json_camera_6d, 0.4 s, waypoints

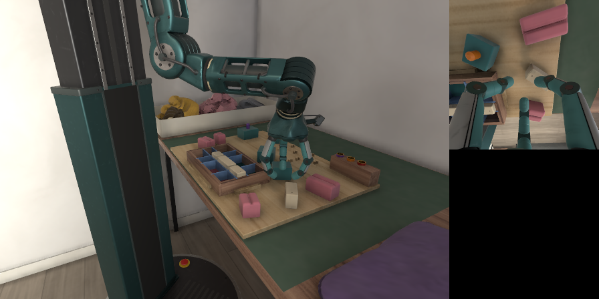R 148 53 634, 1 92 38, -13 38 -91, 42, tips 0 -30 152, 25 15 152, -25 14 152. Base. Camera 374, -2 -93 -37
{"arm": {"position": [0.148, 0.053, 0.634], "rotation": [0.991, 0.039, -0.127, -0.132, 0.383, -0.914], "gripper": 0.042, "thumb": [0.000, -0.030, 0.152], "index": [0.025, 0.015, 0.152], "middle": [-0.025, 0.014, 0.152]}, "base": [0.000, 0.000, 0.000]}

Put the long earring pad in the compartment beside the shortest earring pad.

{"arm": {"position": [0.166, 0.067, 0.621], "rotation": [0.980, 0.061, -0.188, -0.197, 0.372, -0.907], "gripper": 0.042, "thumb": [0.000, -0.029, 0.152], "index": [0.025, 0.015, 0.152], "middle": [-0.024, 0.014, 0.152]}, "base": [0.000, 0.000, 0.000]}
